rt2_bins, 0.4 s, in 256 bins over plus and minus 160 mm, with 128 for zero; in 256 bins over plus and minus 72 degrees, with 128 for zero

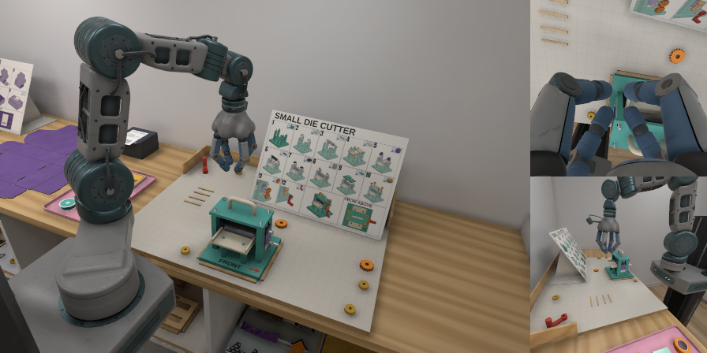R 499 -51 212, 0 0 -100, -54 -84 0, 27, tips 0 -24 157, 22 0 156, 0 22 156, -22 0 157. Base. Camera -269 -471 711, 78 33 -52, 42 -91 5

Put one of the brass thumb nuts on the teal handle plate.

0 203 165 126 128 129 141 207 128 128 128 128 128 128 128 128 128 128 128 128 128 128 128
